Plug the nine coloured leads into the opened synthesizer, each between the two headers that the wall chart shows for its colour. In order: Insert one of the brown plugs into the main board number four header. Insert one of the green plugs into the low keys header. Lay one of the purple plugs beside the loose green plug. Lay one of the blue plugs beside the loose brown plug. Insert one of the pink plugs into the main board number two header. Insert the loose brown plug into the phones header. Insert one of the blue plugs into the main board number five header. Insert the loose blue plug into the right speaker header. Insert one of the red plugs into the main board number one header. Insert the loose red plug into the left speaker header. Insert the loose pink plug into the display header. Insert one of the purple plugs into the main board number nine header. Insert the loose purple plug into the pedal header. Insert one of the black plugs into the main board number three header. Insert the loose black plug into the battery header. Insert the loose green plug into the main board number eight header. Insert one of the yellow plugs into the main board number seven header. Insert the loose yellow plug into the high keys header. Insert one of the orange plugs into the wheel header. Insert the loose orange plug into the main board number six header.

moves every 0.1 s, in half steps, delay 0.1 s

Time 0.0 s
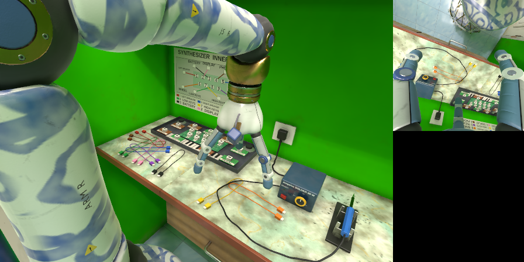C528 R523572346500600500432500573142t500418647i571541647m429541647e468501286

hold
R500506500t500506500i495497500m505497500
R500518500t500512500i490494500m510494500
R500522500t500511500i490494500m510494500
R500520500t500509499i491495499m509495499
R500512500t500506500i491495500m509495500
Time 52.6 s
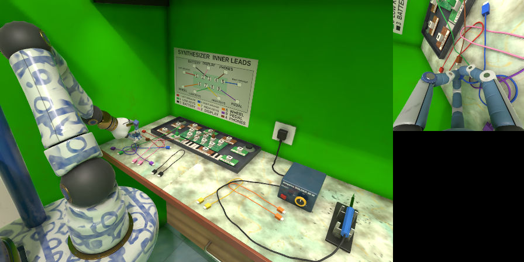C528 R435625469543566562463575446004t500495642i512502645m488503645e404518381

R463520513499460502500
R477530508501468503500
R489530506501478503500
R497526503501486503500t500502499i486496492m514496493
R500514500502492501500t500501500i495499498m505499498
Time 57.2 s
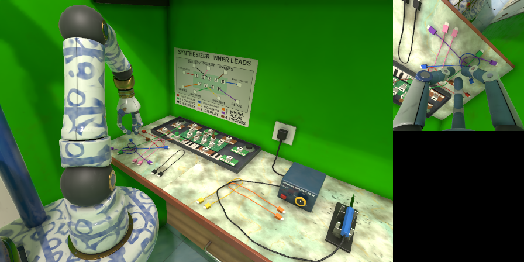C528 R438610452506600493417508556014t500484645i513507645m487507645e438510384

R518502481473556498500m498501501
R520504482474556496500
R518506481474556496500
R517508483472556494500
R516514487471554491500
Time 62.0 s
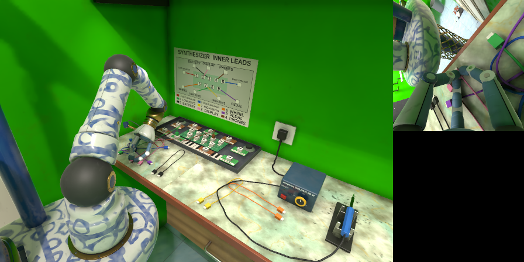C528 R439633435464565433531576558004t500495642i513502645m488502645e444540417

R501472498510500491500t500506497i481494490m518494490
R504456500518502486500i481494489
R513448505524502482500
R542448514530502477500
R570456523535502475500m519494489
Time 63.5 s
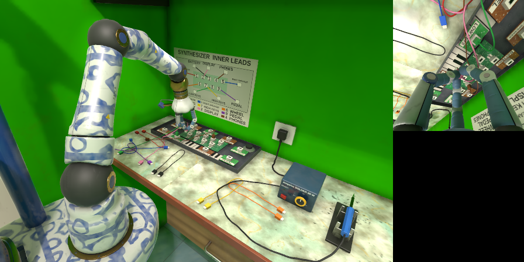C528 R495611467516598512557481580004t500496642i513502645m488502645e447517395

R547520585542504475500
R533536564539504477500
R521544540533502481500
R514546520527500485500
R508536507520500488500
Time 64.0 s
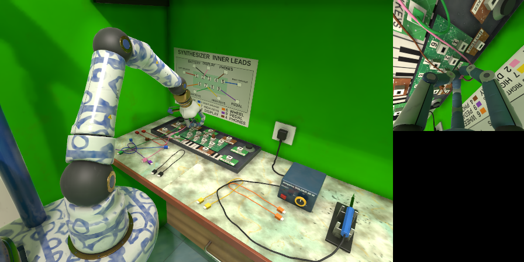C528 R505618485535584541552446566004t500496642i513502645m488502645e446521401

R503524503512502492500
R499512502
R500504500503500499500
hold
hold
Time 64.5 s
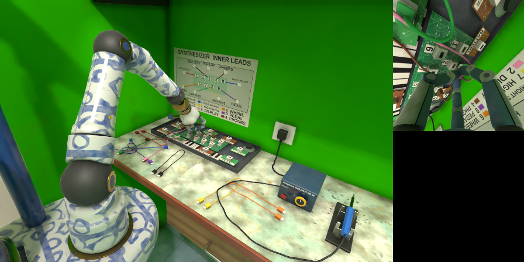C528 R506622486539579548549438561004t500496642i513502645m488502645e445523403

hold
hold
hold
hold
hold
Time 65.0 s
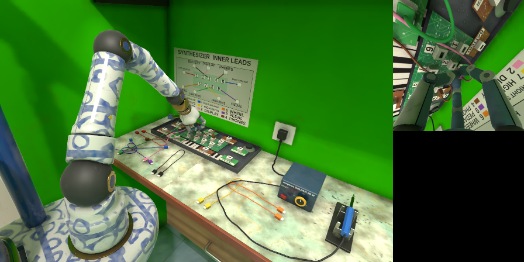C528 R506622486539579548549438561004t500496642i513502645m488502645e445523403

hold
R500506500499500504500
R498512499496498505500
R502512501
R504508501499500502500
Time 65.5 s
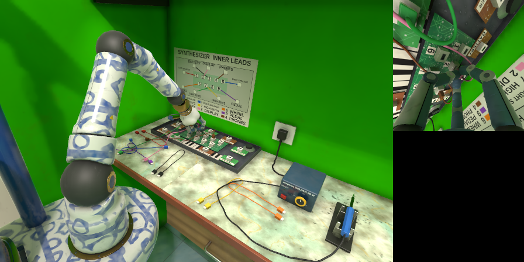C528 R506624486537580546550441563004t500496642i513502645m488502645e447523403

R502508501
R500510500
R500512500
R502512501
R502512501
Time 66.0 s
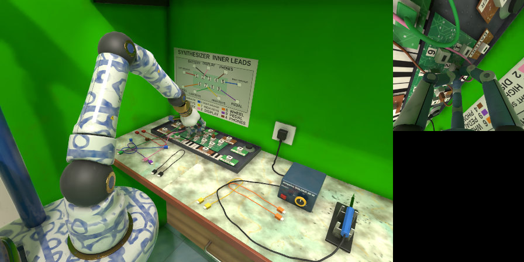C528 R506625486537580547551440562003t500497642i512503645m488503645e448524404

hold
hold
hold
R501514503t500507496i478492487m521491487
R501520503t500508495i477491485m523490485
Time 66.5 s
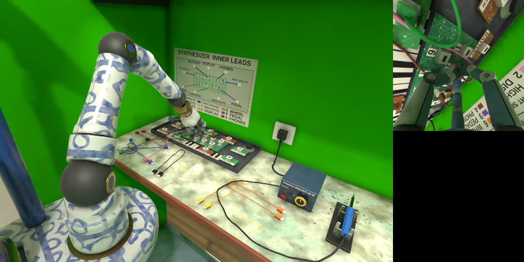C528 R506625486537580547551440562003t500497641i512503645m488503645e448524404

Ri476490485
R501514503
hold
hold
R502506501t500506497i478491487m521491487
R500502500t500498501i487497494m512497494
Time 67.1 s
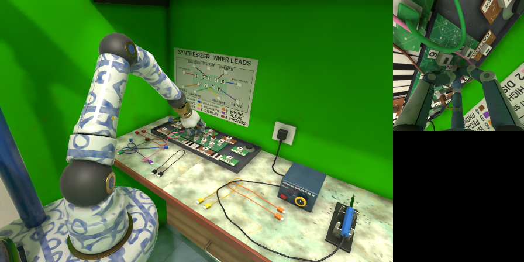C528 R506626486537580547551440562002t500497641i512503645m488503645e448525404

R500502500500500500500t500486504i501504500m499505500
Rt500483505i505507501m494507501
Rt500485504i505508501m494508501
Rt500493502i505507501m494506502
Rt500498501i504505501m498502501
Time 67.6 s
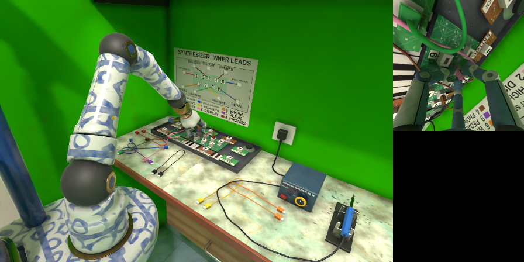C528 R506627486537580547551440562021t500481646i516508646m484509646e448525404

R498498499
R493490491m501499500
R488480480i502501501
R493470467i501499501
R502464462499500502500i499498500
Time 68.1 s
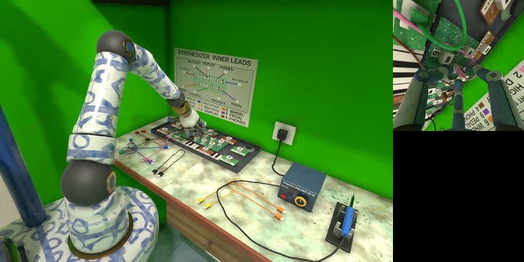C528 R505624484537580547551440562027t500479647i519513647m482511647e447522402

R503458471499504508500
R498450484501510515500i498498499
R487434490501516526500
R474428490499522536500
R457444490497528542500
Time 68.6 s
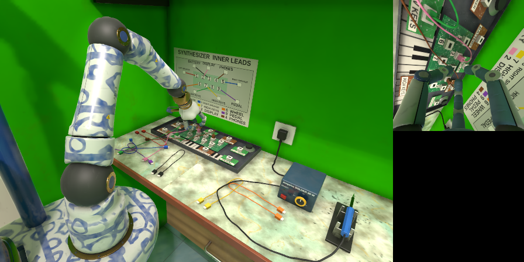C528 R503612477531584545561446558026t500479647i518510647m482510647e448514391

R441470492495532545500
R429494494493534547500
R424506492492534548500e489504506
R421510493490534548500e490506509
R419512492489534545500t500502500i498499500m502499500
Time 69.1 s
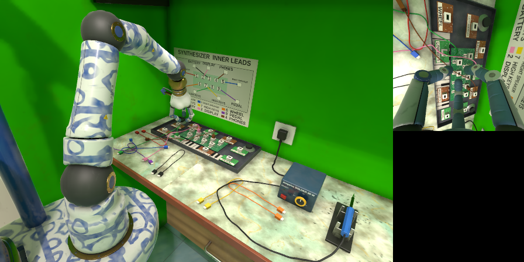C528 R487605474506593536591480536025t500479647i518510647m482510647e446512388

R419514492485536545500t500505498i495497498m505497498
R419514492483536545500t500502500i498499500m501499500
R423516494481534544500
R427520493481534544500i501501501m499501501
R438528493480534541500
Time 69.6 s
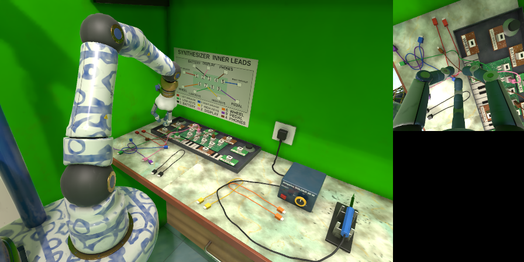C528 R465608472478594526598521504020t500482647i515509646m485509646e445514390

R455536495479530537500
R473544498481524531500
R489546500486520525500
R498536499489514517500
R501524498493508512500
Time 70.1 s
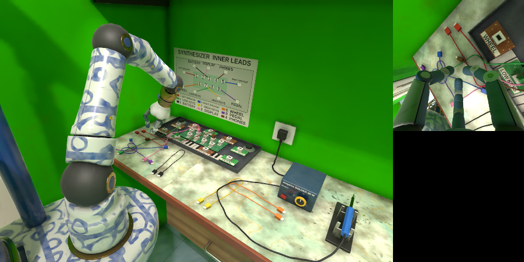C528 R453618471456588519584548474021t500482647i515509646m484509647e448520398

hold
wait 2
R500500500
hold
hold
R492506505500498500500
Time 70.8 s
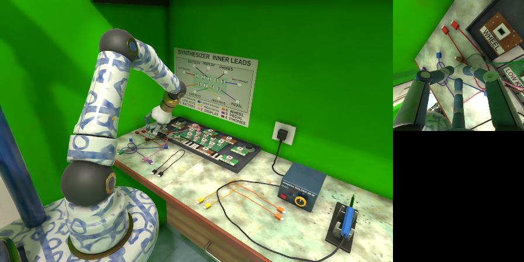C528 R453621471452586518580551470021t500482647i515509646m484509647e450522401

R482512512500496500500
R473518520498494499500
R468522522500492500500
R470528516500492500500
R478528513
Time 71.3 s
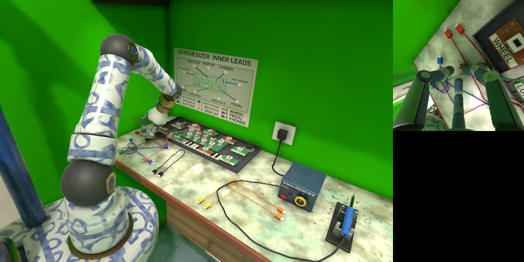C528 R447625475451586515582551474021t500482647i515509646m484509647e449525405

R487524506500498500500
R495516502
R497514501
R500512500t500504500i498499500m503498500
R503508499t500506500i496497500m505497500
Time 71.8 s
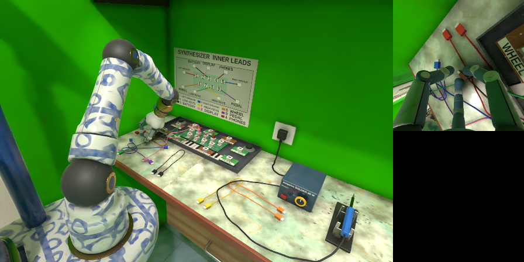C528 R444631477451586514582551475021t500482647i515509647m484509647e448529408

R503504499t500506500
R503502499t500502500i498499500m502499500
R503502499t500505498i495497498m506497497
Rt500501500i497499500m502499500
Rm502499500
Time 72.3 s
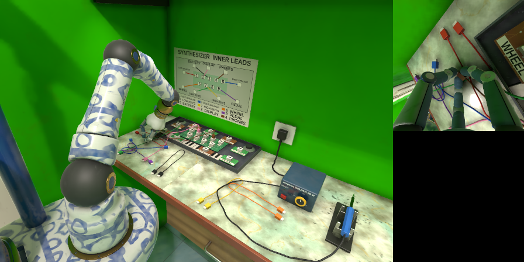C528 R445632476451586514582551475009t500489646i512506646m489506646e449529408

Ri497500500
hold
Rm503499499
Ri496501500
Ri496501499
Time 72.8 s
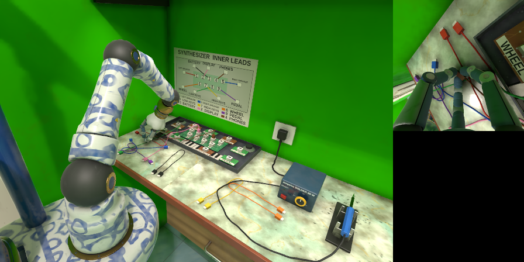C528 R445632476451586514582551475009t500489647i512505647m488506647e449529408

Rm504500499
Rm504500498
hold
Rt500506500i497500499m503500499
Ri498500499m502500499
Rt500502499i497500499
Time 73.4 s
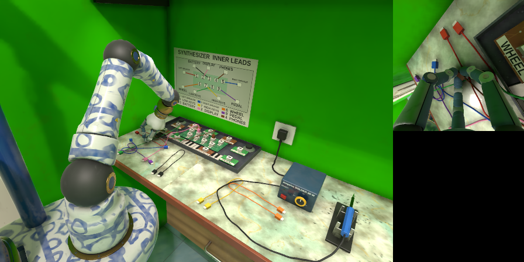C528 R445632476451586514582551475008t500490648i511505647m488506647e449529408

Rt500506496i490495496m510495496
Rt500511494i484492492m515492492
Rt500514492i481490489m518490489
Rt500513493i482491489
hold
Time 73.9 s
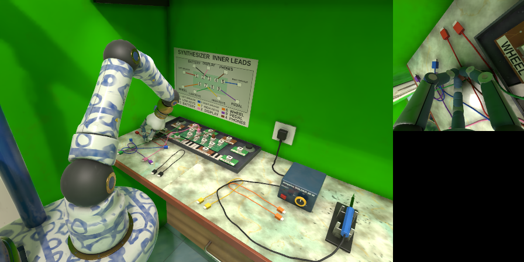C528 R445632476451586514582551475004t500492646i510504647m489505647e449529408

hold
R503482497500496500500
R505466493500490500500
R508462484500478500500
R514470475500464500500
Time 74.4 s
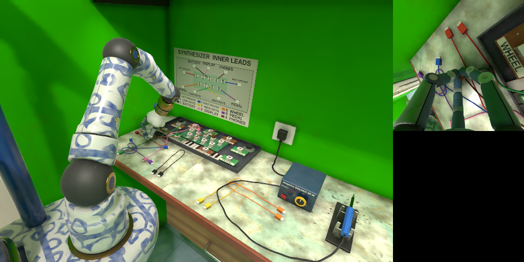C528 R446627475450586512583551479003t500494645i510504647m489505647e449528407

R521482467498454499500
R523494462498450499500e510514513
R525500458499448502500e510514513
R525502456499446502500
R526502454498448499500
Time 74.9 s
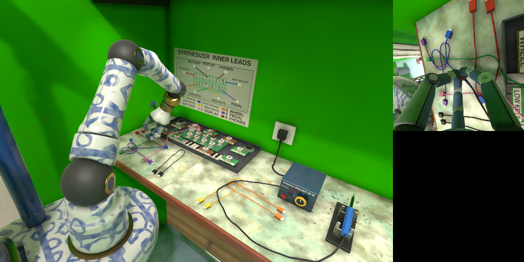C528 R452624465450586490584551517003t500495645i510504647m489505647e452529408

R527504453498448499500
R527502453500446500500
R528500451500446500500
R526502450498448499500
R524506454498450499500
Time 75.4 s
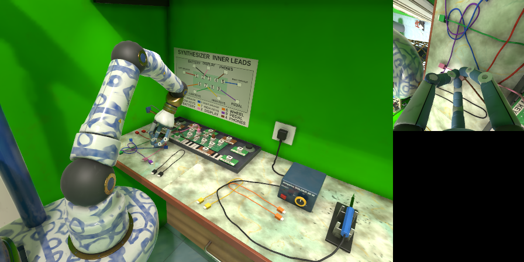C528 R459625451461586467566551555003t500495645i510504647m489505647e454530408

R521514463498456499500
R515522473500466500500
R508528486500478500500
R502528494498488499500t500507496i487493492m514493492
R500516500498494499500t500502499i495498498m505498498
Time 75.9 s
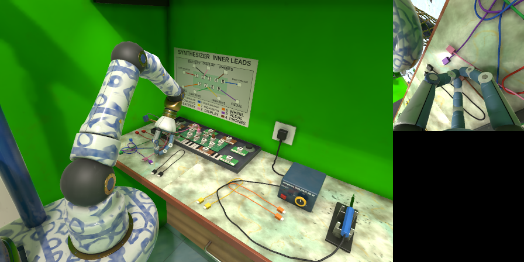C528 R464630443473586456546552572003t500495645i510504647m489505647e454530409

R500502500t500499500i501500500m499500500
R501496498t500499500i501501500m499501500
R504496500t500498500i501501500m499501500
R512498502489496506500t500498500i501501500m498501500
R518498505477494515500t500493500i504503499m496503499
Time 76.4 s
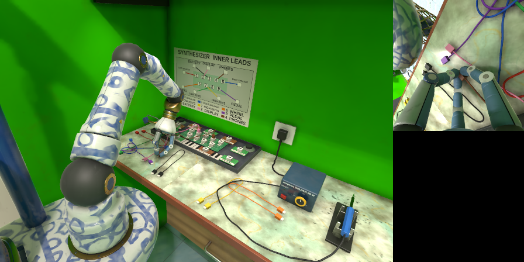C528 R464631443473585455545553572008t500493646i512505648m487506648e454531410

R518502505472494517500t500489501i507505499m493505499
R515504499470492516500t500496500i500501499m500501499
R510504497475494514500t500496501i501502500m499501500
R503504499483496511500t500498500m501500500
R499506497492498505500i501501500
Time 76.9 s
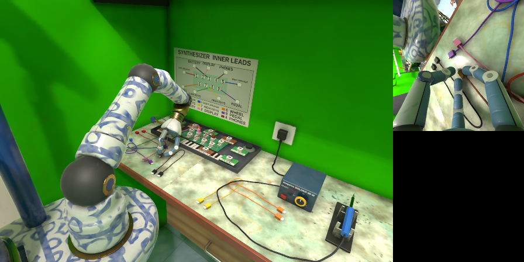C528 R468631443466568435532573560019t500484646i515509647m484509646e460547419

R498506499
R497506501
hold
R500502500
hold
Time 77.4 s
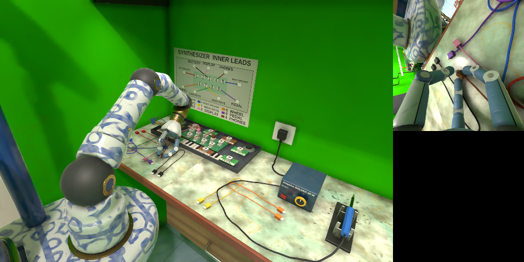C528 R467632443466566433531575558021t500482646i516509646m484509646e461550421

R500500500
Rm500501500
Rt500496500i503503500m498503500
R500496500t500494500i505504500m495504500
R500494500i506505500m494505500
R504492500i504502500m496503500
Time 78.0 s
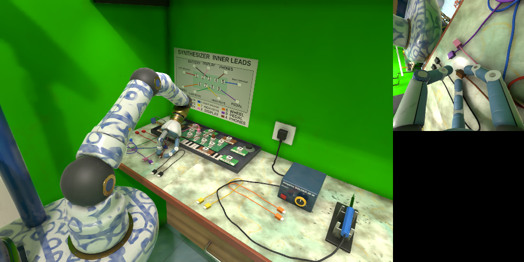C528 R467631443466566433531575558028t500478646i519511646m481511646e461550420

R508492497i501500500m499500500
R512494496
R514496497
R514498497
R515500495
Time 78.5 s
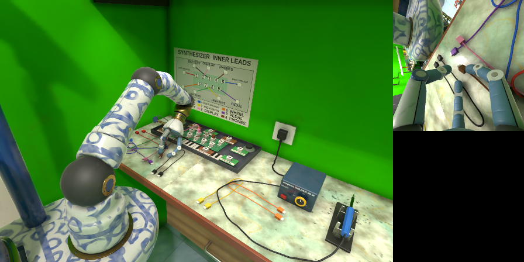C528 R470630443466566433531575558032t500476646i521512646m479512646e462550420

R508500497
R498500499t500502500i498499500m502499500
R490502503i497498499m503499499
R488506504t500506498i492496497m507496497
R490508503t500501500i499500500m501500500
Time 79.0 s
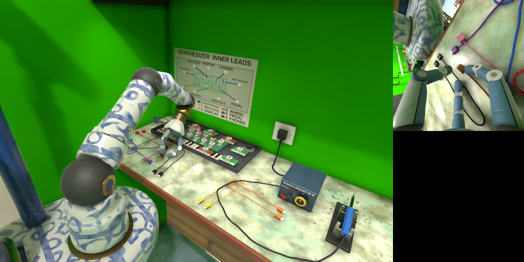C528 R470630443466566433531575558028t500478646i519511646m481511646e462550420

R494508500t500504499i495497499m505497499
Rt500497501i503502502m497501502
hold
Rt500497501
hold
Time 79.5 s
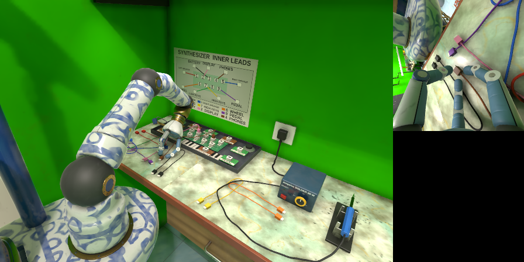C528 R469632443466566433531575558026t500478646i517510646m482510646e462550420

Ri502501501m499501501
Ri502501501
Ri503501501m499502501
R500498500500496500500t500501500i501501500m500501500
R498496495499492502500
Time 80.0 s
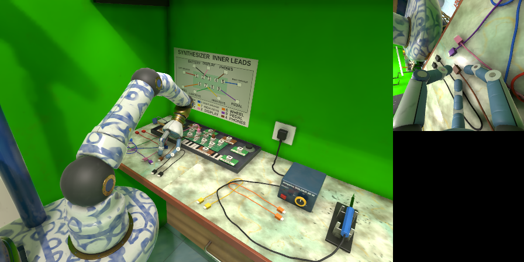C528 R469632443466566433530575558027t500478646i519510647m481510647e462550420

R495496490499488502500
R493498484500488500500i499500500
R493502484500490500500m501499500
R497504492t500504499i495497498m506497498
R500506500t500502500i498499500m502499500
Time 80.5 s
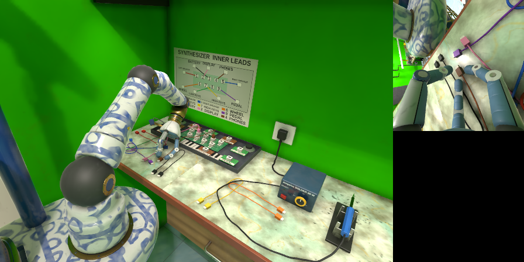C528 R468631440472565430524576561026t500479646i518511646m482511647e459548420

R499508502t500504500i497498500m504498500e492508505
R500508500t500503501i498499501
Rt500504500i497500501m503499501
R501506498t500504500i497500501m503500501
Rt500504500i496500501m503500501
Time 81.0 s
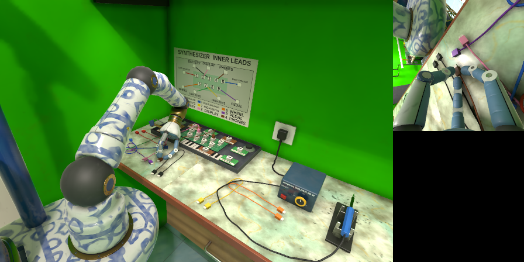C528 R468633440472565430524576561014t500485646i514505646m487505646e458549420

Rt500503499i496501499m504500499
Rt500508496i490497495m510497495
Rt500509496i488496494m512496494
Rt500503499i495499498m505499498
R500500500
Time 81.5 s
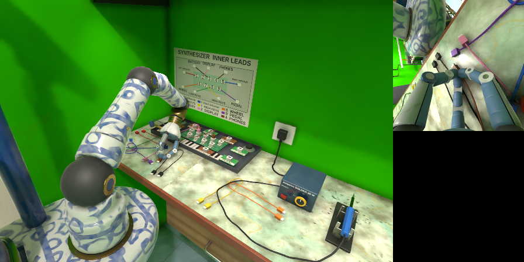C528 R468633440472565430524576561000t500492644i507503644m493502644e458549420

hold
hold
hold
Rt500498502i504503503m497504502
Rt500500501i500501500m502501500
Rt500503499i496499499m505499498
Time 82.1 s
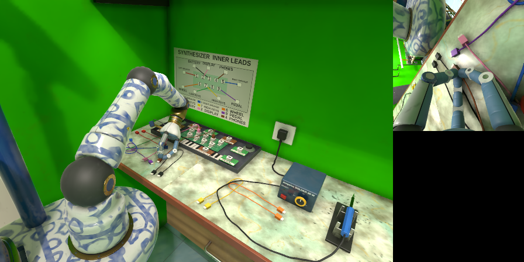C528 R468633440472565430524576561002t500491645i508503644m492503645e458549421

Rt500505497i494498497m507498497
Rt500503498i496498498m505499498
hold
hold
R500498500t500502499i497499499m504499498
R500494500t500499500i500501500m500501500
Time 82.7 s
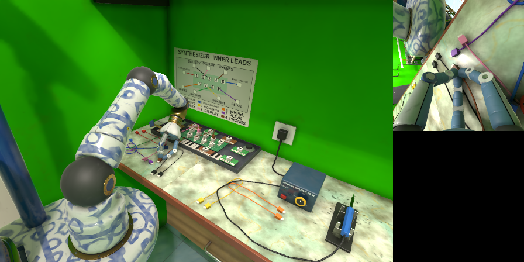C528 R468633440472565430524576561000t500491645i507503644m493503645e458549421

R500490500t500491501i508506501m492506501
R499488497t500487502i512507502m488508502
R498486495t500489501i511507502
R495484490500502500500i506504501
R495486485500504500500
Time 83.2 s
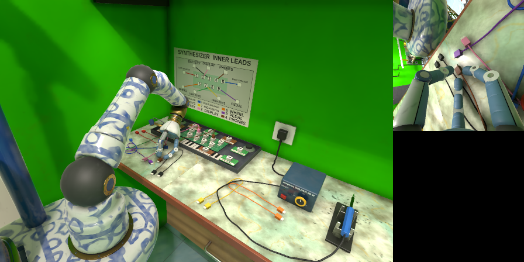C528 R468631439472565430524576561024t500480647i517510646m483509646e458547420

R494492483
R496502488498502499500
R499510497t500502500i498499500m502499500
R500512500t500503499i496497498m505497498
R500510500t500502500i499499500m502499500
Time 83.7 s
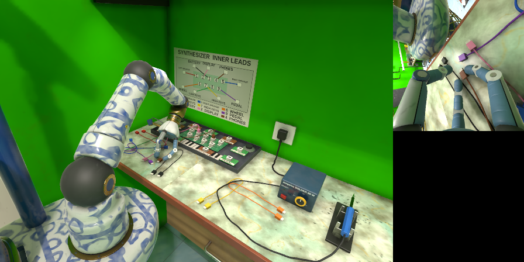C528 R467630437470565430526576560028t500478646i519511646m481511647e458545418

R500508500t500503499i496497498m505497498
Rt500508497i491495496m510495495
R500502500t500500501i501501501m499501501
Rm496503502
Rm495504502
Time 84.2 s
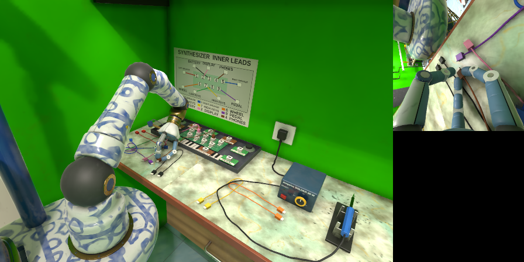C528 R467632437470565430526576560015t500485645i514507645m487507645e458546419

hold
Rt500499500
Rm498502501
hold
R501500498500504500500t500502499i499500500m501500500
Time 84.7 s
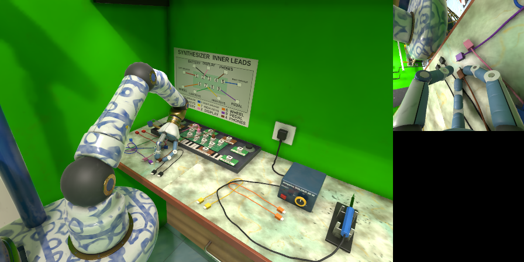C528 R467632437470565430526576560023t500480647i517509646m483509646e458546419

R501498498502512501500t500506498i494497498m506497498
R501500496502518501500t500510496i489494495m511494495
R501506498500520500500t500512494i485491491m515491491
R500508500500516500500t500510496i486493492m514493492
R501508498i486495493m514495493
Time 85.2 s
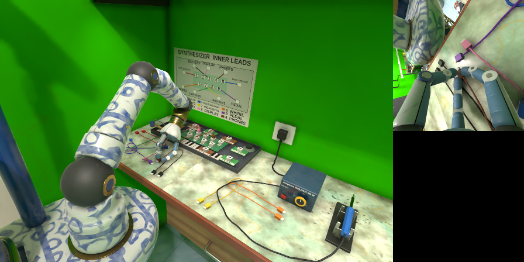C528 R467632436463566434532575557009t500490643i513505644m487505644e460545418

R501504498
Rt500503499i485496493m515496493
hold
hold
Ri484496493
hold
